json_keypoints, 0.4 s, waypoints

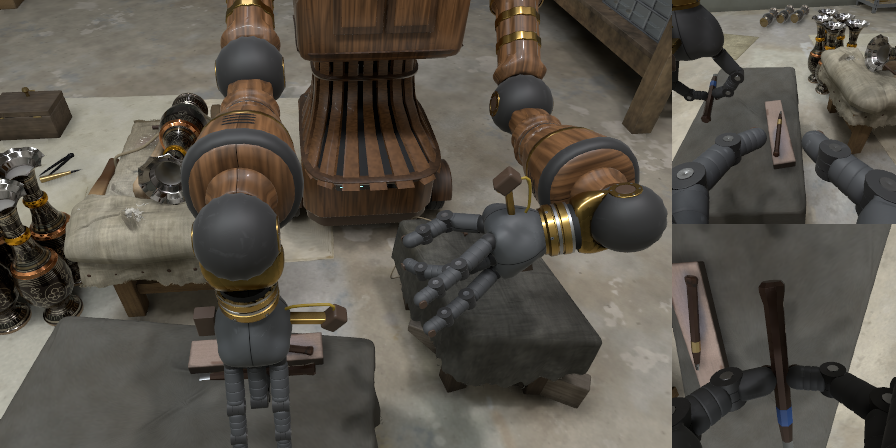R 750 -223 152, 0 0 -100, 100 0 0, 6, tips 0 -14 128, 23 87 141, 0 9 130, -23 87 141. L 650 -31 246, -16 -94 -32, -98 19 -8, 26, tips 0 23 145, 23 -102 129, 0 -21 147, -23 -102 129. Camera 1058 -163 684, -73 6 -68, 8 100 0
{"right": {"points": [749.4, -223.1, 271.9, 737.0, -223.1, 151.9, 762.6, -223.0, 151.9], "thumb": [0.0, -14.4, 128.3], "index": [23.0, 87.1, 141.2], "middle": [0.0, 8.8, 130.1], "ring": [-23.0, 87.2, 141.1]}, "left": {"points": [668.8, 81.4, 283.7, 627.7, -26.6, 244.0, 672.3, -35.3, 247.6], "thumb": [0.0, 22.5, 145.2], "index": [23.0, -102.4, 129.2], "middle": [0.0, -20.7, 146.8], "ring": [-23.0, -102.4, 129.1]}}

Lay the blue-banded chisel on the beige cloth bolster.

{"right": {"points": [749.2, -223.0, 339.0, 739.6, -223.0, 219.0, 759.6, -222.9, 219.0], "thumb": [0.0, -9.1, 125.5], "index": [23.0, 86.9, 141.3], "middle": [0.0, 0.2, 125.3], "ring": [-23.0, 87.1, 141.2]}, "left": {"points": [668.6, 80.8, 351.1, 627.5, -27.1, 311.4, 672.1, -35.8, 315.0], "thumb": [0.0, 22.4, 145.1], "index": [23.0, -101.6, 129.6], "middle": [0.0, -20.8, 146.8], "ring": [-23.0, -102.7, 128.8]}}
